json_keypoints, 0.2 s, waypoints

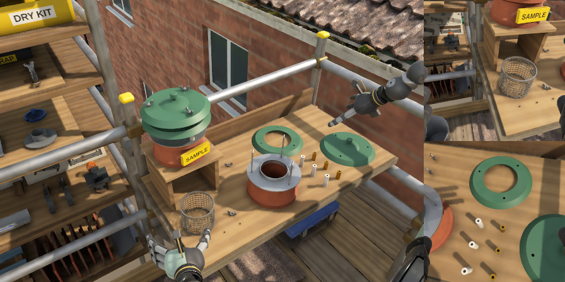R 565 -390 304, 67 6 -74, 8 -100 0, 126, tips 0 -76 145, 23 102 129, 0 74 147, -23 102 129. L 560 402 304, 81 -43 -40, -47 -88 0, 126, tips 0 76 145, 23 -74 147, 0 -74 147, -23 -74 147. Base. Camera 107 666 1052, 59 -51 -63, -68 -74 -4
{"right": {"points": [485.4, -396.8, 393.5, 559.3, -317.1, 304.5, 571.6, -462.7, 304.2], "thumb": [0.0, -75.5, 145.0], "index": [23.0, 102.1, 129.0], "middle": [0.0, 73.6, 146.7], "ring": [-23.0, 102.1, 129.0]}, "left": {"points": [462.9, 453.4, 352.1, 525.5, 337.2, 303.9, 594.3, 466.1, 303.8], "thumb": [0.0, 75.7, 144.9], "index": [23.0, -74.1, 146.5], "middle": [0.0, -74.1, 146.5], "ring": [-23.0, -74.1, 146.5]}, "base": [0.0, 0.0, 0.000]}

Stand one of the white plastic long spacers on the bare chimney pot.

{"right": {"points": [483.0, -391.8, 386.6, 558.2, -313.3, 297.6, 567.9, -459.1, 297.2], "thumb": [0.0, -71.5, 145.0], "index": [23.0, 102.2, 129.0], "middle": [0.0, 69.6, 146.7], "ring": [-23.0, 102.2, 129.0]}, "left": {"points": [462.9, 453.0, 352.2, 525.5, 336.8, 304.2, 594.3, 465.7, 303.9]}}
